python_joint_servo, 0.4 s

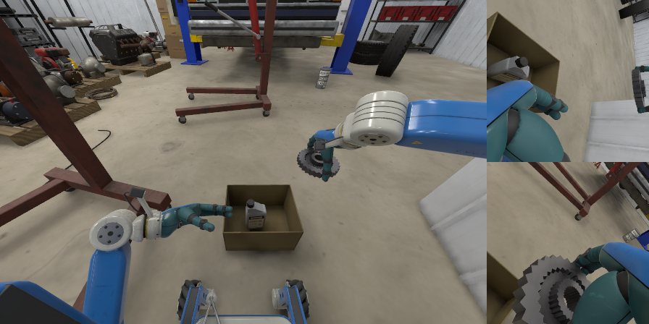R joints 87 89 -73 134 -111 72 -109, 496 -224 545, 2 -5 -100, 100 0 2, 96, tips 16 -15 121, 22 113 119, 4 112 122. L joints -10 10 5 142 79 -87 83, 340 57 499, -23 -97 12, -72 25 64, 96, tips 15 12 123, 21 -106 124, 4 -106 125. Torso joints 74. Base. Head 0 42. Camera 136 -1 871, 74 0 -67, 0 -100 0
right.servo_j([1.513, 1.552, -1.282, 2.347, -1.931, 1.265, -1.911])
right.gripper.move(0.096)
right.move_thumb(0.016, -0.015, 0.121)
right.move_index(0.022, 0.113, 0.119)
right.move_middle(0.004, 0.112, 0.122)
left.servo_j([-0.173, 0.182, 0.080, 2.477, 1.386, -1.522, 1.456])
left.gripper.move(0.096)
left.move_thumb(0.015, 0.012, 0.123)
left.move_index(0.021, -0.106, 0.124)
left.move_middle(0.004, -0.106, 0.125)
torso.move(0.074)
base.move(0.000, 0.000, 0.000)
head.move(0.000, 0.733)

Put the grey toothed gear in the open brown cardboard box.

right.servo_j([1.375, 1.353, -1.391, 2.224, -2.206, 1.187, -1.804])
right.move_thumb(0.015, 0.022, 0.124)
right.move_index(0.020, 0.086, 0.125)
right.move_middle(0.005, 0.092, 0.125)
left.servo_j([-0.177, 0.182, 0.080, 2.478, 1.388, -1.521, 1.452])
